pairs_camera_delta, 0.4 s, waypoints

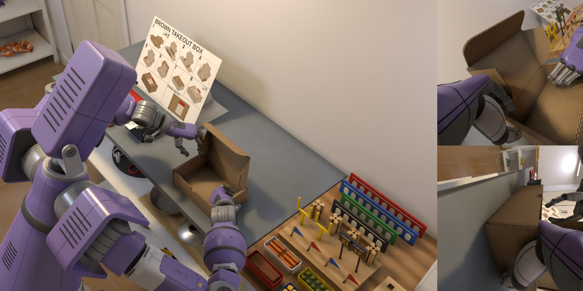R 47 189 1608, 56 11 82, -67 -53 52, 28, tips 15 25 125, 20 67 125, 4 69 125, -13 69 121. L -87 22 1653, 23 69 69, -97 22 10, 29, tips 15 -25 125, 21 -70 126, 4 -68 125, -12 -70 122. Base. Camera 1272, 1 -72 -69

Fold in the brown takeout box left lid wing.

R: position x=+2 y=+9 z=+7 rotation rx=-0.5 ry=+0.5 rz=-0.1 grip=+4 thumb thumb_x=+0 thumb_y=+0 thumb_z=+0 index index_x=+3 index_y=+7 index_z=+2 middle middle_x=+0 middle_y=+0 middle_z=+0 ring ring_x=+0 ring_y=+1 ring_z=+0 | L: position x=+23 y=+8 z=-6 rotation rx=+0.6 ry=-12.6 rz=-11.8 grip=+1 thumb thumb_x=+0 thumb_y=+0 thumb_z=+0 index index_x=+0 index_y=+1 index_z=+0 middle middle_x=+1 middle_y=-2 middle_z=+1 ring ring_x=+0 ring_y=+0 ring_z=+0 | base forward=+0 left=+0 turn_left=+0.0
